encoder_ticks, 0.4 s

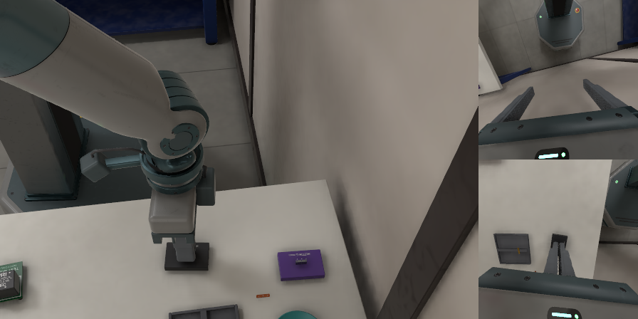R joints -3 106 -48 116 -100 38 -153, 300 -616 25, 0 -2 -100, 4 100 -2, 4. L joints 136 -1 -120 110 132 -54 85, 434 -84 314, 0 0 -100, 0 100 0, 128. Torso joints 745. Camera 360 -995 684, 2 63 -78, 100 -3 0
2011,3257,1507,3371,914,2478,307,4,3590,2033,686,3304,3550,1434,3013,128,745

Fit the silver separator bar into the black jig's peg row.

2010,3255,1508,3370,914,2479,306,14,3590,2033,686,3304,3551,1433,3013,128,745
